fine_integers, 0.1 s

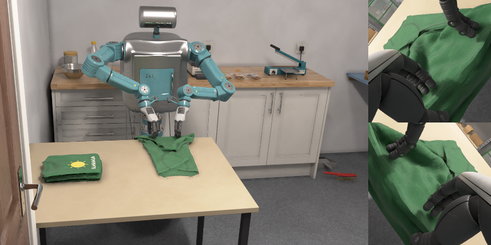R 474 -70 30, 0 0 -100, 96 28 0, 40, tips 15 19 125, 21 74 126, 4 75 125. L 482 65 29, 0 0 -100, -95 31 0, 40, tips 15 -19 124, 21 -74 125, 4 -74 125. Base. Camera 2483 -382 856, -91 22 -35, 21 98 5
47407,-7012,2992,-18791,-25128,4,3996,1492,1945,12450,2080,7425,12558,380,7456,12518,48198,6482,2947,18479,-25381,-41,3989,1502,-1938,12393,2102,-7420,12515,442,-7434,12525,0,0,0

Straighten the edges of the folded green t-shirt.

47460,-7050,2011,-18802,-25136,-29,3981,1507,1917,12452,2076,7432,12556,384,7485,12514,48249,6524,1975,18487,-25396,-14,4024,1517,-1910,12395,2099,-7427,12512,446,-7441,12521,8,1,1
